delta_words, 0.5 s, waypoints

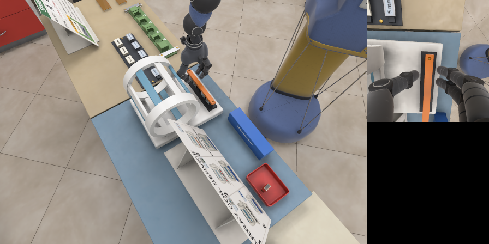R 35 750 594, 2 100 0, 87 -2 50, 39, tips 0 -31 176, 15 30 178, -15 30 178. Base. Camera 844, -1 90 44, 100 1 0

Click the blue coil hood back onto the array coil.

R right 56 up 35 near 44 tipnear 10 tipright 6 open 27t500487500i500513500m500513500 B500500500
